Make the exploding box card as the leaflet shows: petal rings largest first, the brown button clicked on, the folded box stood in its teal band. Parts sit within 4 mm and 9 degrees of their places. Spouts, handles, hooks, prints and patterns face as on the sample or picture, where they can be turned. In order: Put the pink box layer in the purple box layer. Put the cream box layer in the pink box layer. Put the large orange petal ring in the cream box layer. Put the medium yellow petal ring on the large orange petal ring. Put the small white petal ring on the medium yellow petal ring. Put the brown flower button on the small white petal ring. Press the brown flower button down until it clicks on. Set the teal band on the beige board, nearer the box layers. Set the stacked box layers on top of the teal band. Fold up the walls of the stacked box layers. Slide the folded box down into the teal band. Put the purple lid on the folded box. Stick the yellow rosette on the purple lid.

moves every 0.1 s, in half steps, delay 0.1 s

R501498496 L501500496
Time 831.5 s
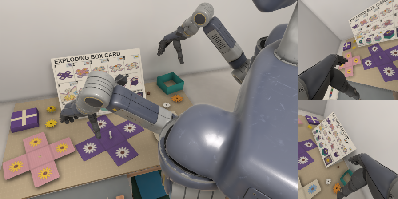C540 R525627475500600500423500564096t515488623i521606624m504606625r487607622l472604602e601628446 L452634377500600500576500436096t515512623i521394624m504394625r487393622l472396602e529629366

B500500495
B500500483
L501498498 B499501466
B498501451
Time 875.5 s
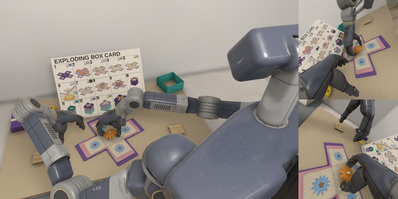C540 R460696425500600500401500517059t515510624i524583625m506584625r490541565l478539559e563656425 L425678407500600501441501420092t515507625i521399625m504400625r487399621l472401605e449658333

R502508499t500498500i500502500m500501500r500500501
Rt500495500i500505500m500504500l501500501
Rt500494500i500506500m500506500
Rt500495500
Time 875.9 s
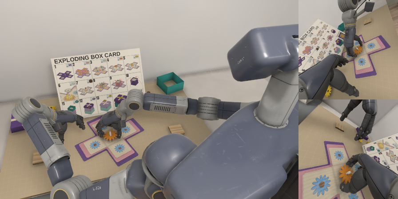C540 R460698425500600500401500517065t515507624i524587625m507587625r490541565l479539559e563657424 L425678407500600501441501420092t515507625i521399625m504400625r487399621l472401605e449658333

hold
Ri500501500
hold
hold
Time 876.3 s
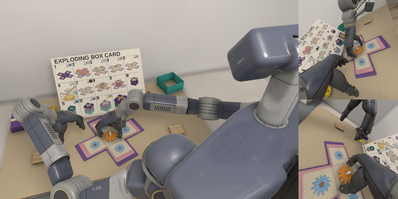C540 R460698425500600500401500517071t515504624i524590625m507590625r490541566l479539559e563657424 L425678407500600501441501420092t515507625i521399625m504400625r487399621l472401605e449658333

hold
hold
Lt500501500i501499500m500499500r500508501l500500501
Lt500503499i502497499m501497500r500530495l502519505
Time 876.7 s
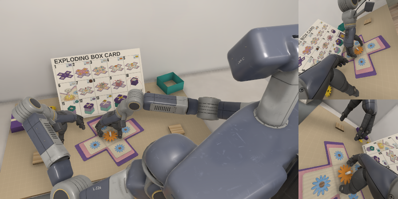C540 R460698425500600500401500517072t515503624i524590625m507590625r490541566l479539559e563657424 L425678407500600501441501420092t515507625i521399625m504400625r487399621l472401605e449658333

Lt500505499i502495499m502495500r502556470l506549495
Li502496499m502495500r503548451l507557468
Lt500503499r502525457l503536452
Lr501505478l501510464
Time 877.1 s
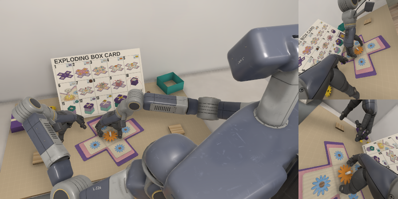C540 R460698425500600500401500517072t515503624i524590625m507590625r490541566l479539559e563657424 L425678407500600501441501419096t515511623i524394624m506395626r490459582l479460587e449658333

Ll500499487
Lr500500498l501500497
Lr500500498l501500498
R504496499 L502498499t500491501i500507501m500504499r500499496l500499497
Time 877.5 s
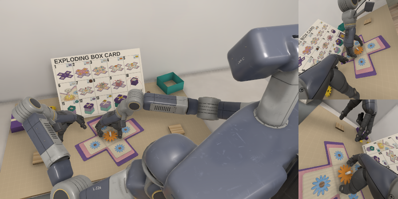C540 R460698425500600500401500517072t515503624i524590625m507590625r490541566l479539559e563657424 L425678407500600501441501420096t515512623i524394624m506394626r490460570l479462563e449658333

R504482499 L497492505500494500500t500483501i500515501m500512499
R502466499 L492486510500486500500t500485501i500514501m500512500
R502454499 L484478519500476500500t500487500i500512500m500513500
R508450498e495476512 L476474525500470500500i500504500m500511500
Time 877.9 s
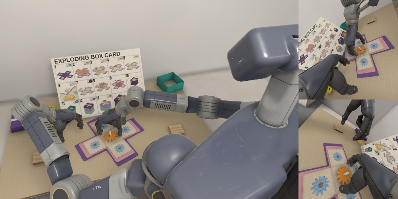C540 R460693425500600500401500517072t515503624i524590625m507590625r490541566l479539559e563656425 L424677409501600500447501415073t515496624i524409626m506406625r490459566l478461560e449657333

R532460502e518490520 L471480531500466500500i500504500m500505500
R560476506e544512525 L471488531501464502500t500498500i500500499m500500501
R586492510 L473492530501464502500t500493500i500503500m500501500r500500499l501500499
R596496511 L473494530501464502500t499500500m500503500r500501500l501500500
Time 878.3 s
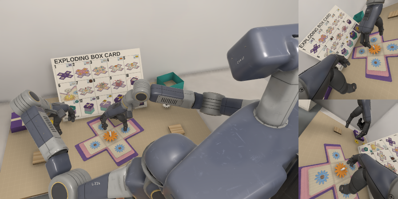C540 R468686426500600500401500517072t515503624i524590625m507590625r490541566l479539559e568655429 L417673416500600500470500405062t515490624i524414625m506413626r490459566l478461560e448654336

R594498509 L471496531500464500500t500502500
R585500508 L469498531500464500500
R566502505 L469498531501464502500
R547502504e535510505 L471498531501464502500
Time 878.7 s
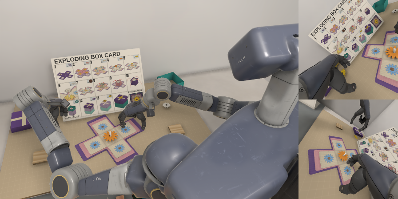C540 R487686428499600500401499517072t515503624i524590625m507590625r490541566l479539559e584663432 L410673423501600500497500400059t515490624i524416626m506416625r490460566l479461560e447652340

R527500501 L471498531501464502500
R515500500 L471500531501464502500
R506502500 L471500531501464502500e498480521
L473504530500464500500
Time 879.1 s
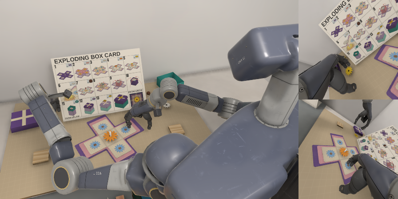C540 R492687428500600500401500517072t515503624i524590625m507590625r490541566l479539559e590665432 L403673430500600500525500403059t515490624i524416626m506416625r490460566l479461560e448650344

L473512528500464500500
L471522531501464502500
L471532531501462502500
L473540530501464502500
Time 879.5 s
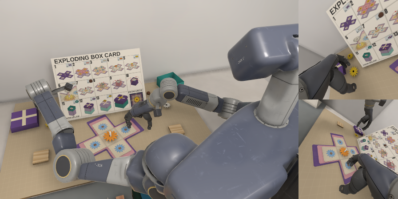C540 R492687428500600500401500517072t515503624i524590625m507590625r490541566l479539559e590665432 L396677437500600500550500414059t515490624i524416626m506416625r490460566l479461560e448647350

L474546528501466502500
L476548525500470500500
L484544519500478500500
L494536510501488502500
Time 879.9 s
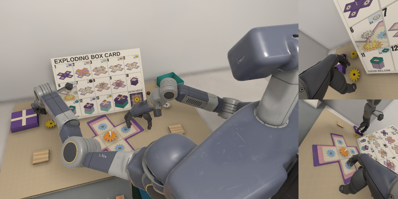C540 R492687428500600500401500517072t515503624i524590625m507590625r490541566l479539559e590665432 L390686443501600500568500427059t515490624i524416626m506416625r490460566l479461560e451644359

L499524502
L501512498
L503504497500500500500
hold
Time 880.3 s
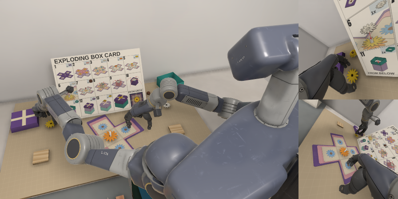C540 R492687428500600500401500517072t515503624i524590625m507590625r490541566l479539559e590665432 L389693444500600500572500431059t515490624i524416626m506416625r490460566l479461560e453644362

hold
hold
hold
hold
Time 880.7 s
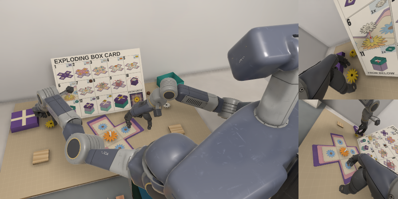C540 R492687428500600500401500517072t515503624i524590625m507590625r490541566l479539559e590665432 L389693444500600500572500431059t515490624i524416626m506416625r490460566l479461560e453644362

hold
L505496496
hold
hold
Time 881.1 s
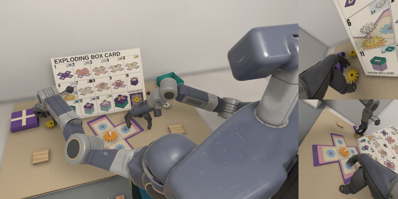C540 R492687428500600500401500517072t515503624i524590625m507590625r490541566l479539559e590665432 L389693444500600500572500431059t515490624i524416626m506416625r490460566l479461560e453644362

hold
L498506499
L493514496
L495520497501498502500
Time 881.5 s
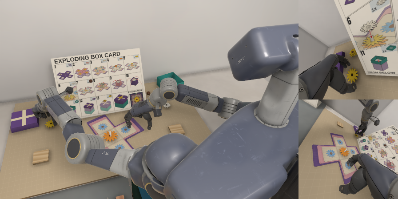C540 R492687428500600500401500517072t515503624i524590625m507590625r490541566l479539559e590665432 L388694444500600500572500431059t515490624i524416626m506416625r490460566l479461560e453644362

L499522498
L501520498
L503514497
L503508497500500500500
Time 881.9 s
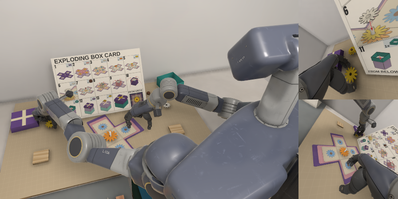C540 R492687428500600500401500517072t515503624i524590625m507590625r490541566l479539559e590665432 L387699444500600500573500431059t515490624i524416626m506416625r490460566l479461560e454644364

hold
hold
hold
hold
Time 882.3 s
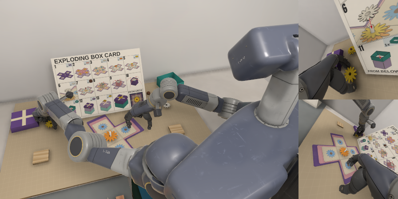C540 R492687428500600500401500517072t515503624i524590625m507590625r490541566l479539559e590665432 L387699444500600500573500431059t515491624i524416626m506416625r490460566l479461560e455644364

L506498498
L506496498t500496500i500504500m500504500
Lt500495500i500505500m500505500
Lt500495500i500505500m500505500
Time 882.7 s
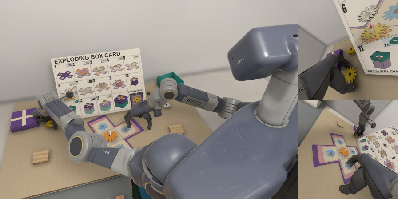C540 R492687428500600500401500517072t515503624i524590625m507590625r490541566l479539559e590665432 L387699444500600500573500431058t515490624i524417626m506417625r490460566l479461560e455644364

Lt500499500i500501500m500501500r500499499l500500499
Lt500499500i500501500
Lt500499500m501500500r500500499
Lm500501500r500500499l500500499
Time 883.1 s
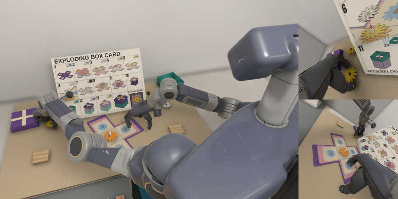C540 R492687428500600500401500517072t515503624i524590625m507590625r490541566l479539559e590665432 L387699444500600500573500431051t515486624i524421626m506420625r490460566l479461559e455644364

L505498496
L505500496t500499500i500501500
hold
hold
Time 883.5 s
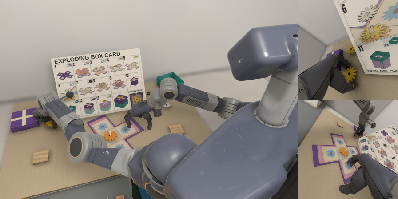C540 R492687428500600500401500517072t515503624i524590625m507590625r490541566l479539559e590665432 L387699444500600500573500431050t515486624i524421626m506421625r490460565l479461558e455645364

L503482497
L505462495
L507444481t500499500m500501500
L517436462500502500500i500501500
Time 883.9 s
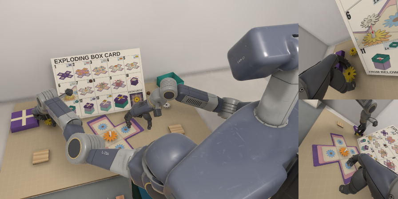C540 R492687428500600500401500517072t515503624i524590625m507590625r490541566l479539559e590665432 L388694443500600500573500431049t515485624i524421626m506421625r490460565l479461558e454645362

L533432447500508500500e475524430
L551436443500516500500t500499500
L566458455499526498500m500501500
L576480475499536498500i500501500
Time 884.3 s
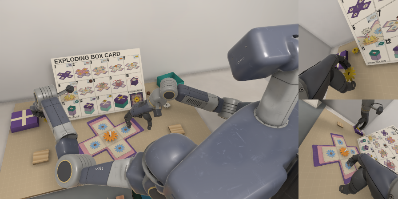C540 R492687428500600500401500517072t515503624i524590625m507590625r490541566l479539559e590665432 L395681432499600500567501426048t515485624i524422626m506422625r490460565l479461558e449650348

L580494488500540500500t500499500
L579498493500540500500
L577498493499538498500
L577498493499538498500e504514484
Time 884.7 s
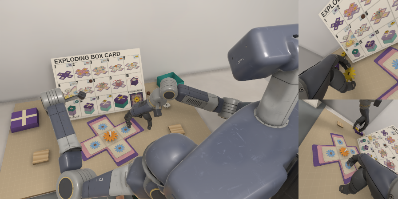C540 R492687428500600500401500517072t515503624i524590625m507590625r490541566l479539559e590665432 L410680430499600501546501411047t516484624i524423626m506422625r490460565l479461558e450658340

L577498493499538498500
L577500493499538498500
L575498494500538500500
L575498492500538500500
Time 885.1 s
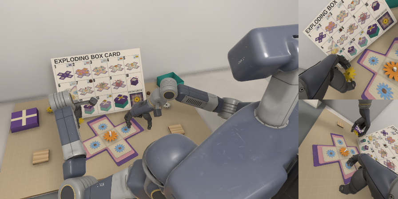C540 R492687428500600500401500517072t515503624i524590625m507590625r490541566l479539559e590665432 L428680428500600500515500401046t516484624i524423626m506422625r490460565l479461558e452662336

L575498492500538500500
L577500493500538500500
L577498493500538500500
L575500492498538499500e503502503
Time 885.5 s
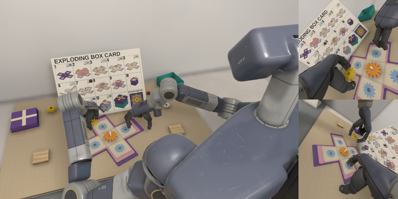C540 R492687428500600500401500517072t515503624i524590625m507590625r490541566l479539559e590665432 L444680427499600501487501401046t516484624i524423626m506422625r490460565l479461558e454665335

L571504493498536499500e503502503
L564508493500532500500e507508502
L545522492500522500500
L523534494500512500500
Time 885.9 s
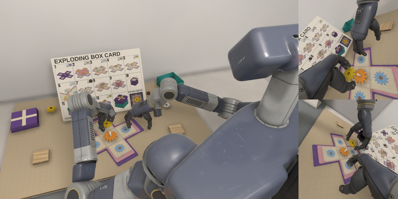C540 R492687428500600500401500517072t515503624i524590625m507590625r490541566l479539559e590665432 L458682425499600500462500408046t516484624i524423626m506422625r490460565l479461558e455667335

L510528497
L504514499
L502504499
L502502499
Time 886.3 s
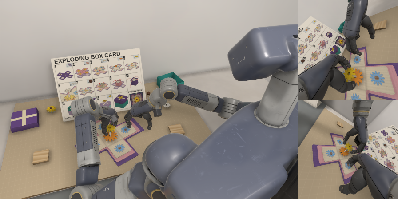C540 R492687428500600500401500517072t515503624i524590625m507590625r490541566l479539559e590665432 L460687424500600500459500409046t516484624i524423626m506422625r490460565l479461558e458670334

hold
hold
hold
hold
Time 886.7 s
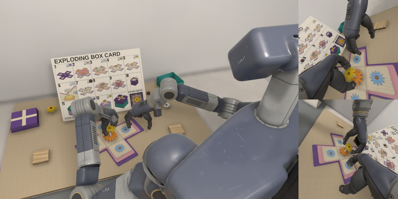C540 R492687428500600500401500517072t515503624i524590625m507590625r490541566l479539559e590665432 L460687425500600500459500409046t516484624i524423626m506422625r490460565l479461558e458670334

hold
L500498500
hold
hold
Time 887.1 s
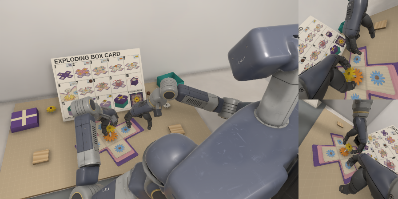C540 R492687428500600500401500517072t515503624i524590625m507590625r490541566l479539559e590665432 L460687425500600500459500409046t516484624i524423626m506422625r490460565l479461558e458670334

hold
hold
hold
hold
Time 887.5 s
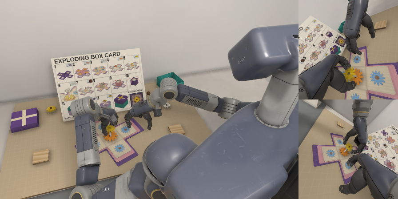C540 R492687428500600500401500517072t515503624i524590625m507590625r490541566l479539559e590665432 L460687425500600500459500409046t516484624i524423626m506422625r490460565l479461558e458670334

hold
hold
L504506499500498500500
L506512500500494500500
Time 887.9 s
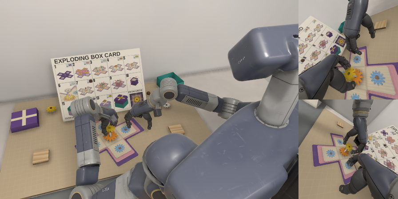C540 R492687428500600500401500517072t515503624i524590625m507590625r490541566l479539559e590665432 L460687425500600500459500409046t516484624i524423626m506422625r490460565l479461558e458670334

L504516501
L502520499
L502522499
L504522499
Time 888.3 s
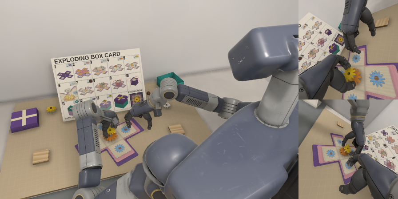C540 R492687428500600500401500517072t515503624i524590625m507590625r490541566l479539559e590665432 L460691425500600500461500408046t516484624i524423626m506422625r490460565l479461558e460672333

L503518497
L501514498
L502508499t499501500i500498500m500498500l500500501
Lt499504500i500495500m500495500r500500501
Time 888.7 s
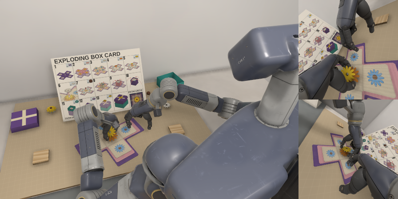C540 R492687428500600500401500517072t515503624i524590625m507590625r490541566l479539559e590665432 L460696425500600500461500408046t516484624i524423626m506423625r490460565l479461558e461674332

L502500499t500506500i500494500m500494500
Li500495500r500500501
Lt500503500
Lm500499500
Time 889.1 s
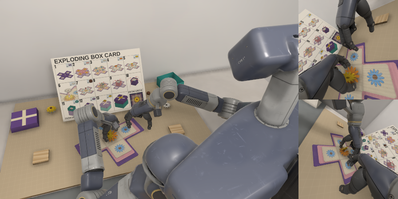C540 R492687428500600500401500517072t515503624i524590625m507590625r490541566l479539559e590665432 L460696425500600500461500408058t515489624i524416626m506417625r490460566l478461559e462674332

hold
hold
hold
hold
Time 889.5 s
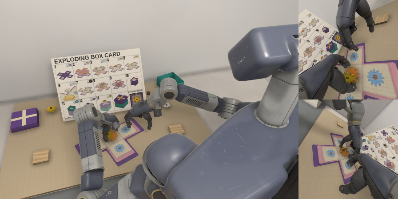C540 R492687428500600500401500517072t515503624i524590625m507590625r490541566l479539559e590665432 L460696425500600500461500408059t515490624i524416626m506416625r490460566l478461559e462674332

hold
Le486486494
L502496499e466466482
Le454452477
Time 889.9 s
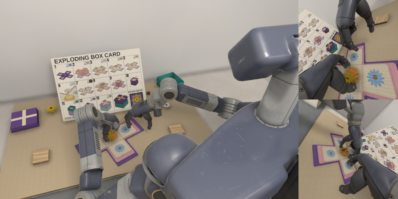C540 R492687428500600500401500517072t515503624i524590625m507590625r490541566l479539559e590665432 L460696425500600500461500408059t515490624i524416626m506416625r490460566l478461559e460673332

Le454446477
Le457442481
Le458436485
Le461432488
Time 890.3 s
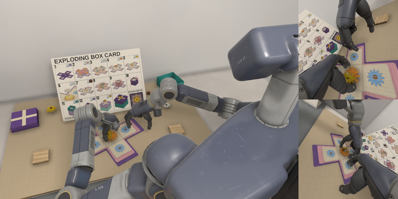C540 R492687428500600500401500517072t515503624i524590625m507590625r490541566l479539559e590665432 L460696425499600500461500408059t515490624i524416626m506416625r490460566l478461559e451662327

Le465430493
L504500499e470428496
Le473426501
L502498499e481436505
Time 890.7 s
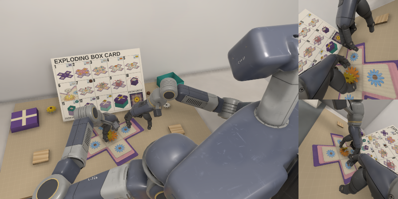C540 R492687428500600500401500517072t515503624i524590625m507590625r490541566l479539559e590665432 L460696425500600500461500408059t515490624i524416626m506416625r490460566l478461559e443646325

Le491466505
hold
hold
hold
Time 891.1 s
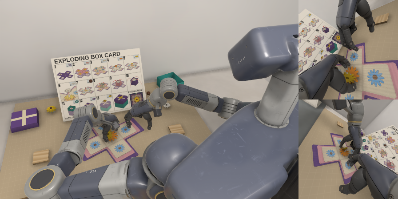C540 R492687428500600500401500517072t515503624i524590625m507590625r490541566l479539559e590665432 L460696425500600500461500408059t515490624i524416626m506416625r490460566l478461559e440637325

L501482498499496498500t500506500i500495500m500494500
L501464496498494494500
L499454496497490490500
L498456494495484489500t500499500m500501500
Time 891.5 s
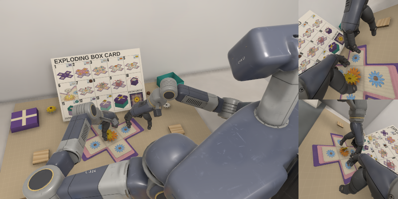C540 R492687428500600500401500517072t515503624i524590625m507590625r490541566l479539559e590665432 L460691424503600499464500407069t515495624i524411626m506411625r490460566l478461559e440636324

L496468493496478485500t500497500e496480495
L494484493495474481500i500502500m500503500e499492488
L492494492496472478500i500501500m500501500e501504489
L492496492496472478500r500500499l501500499
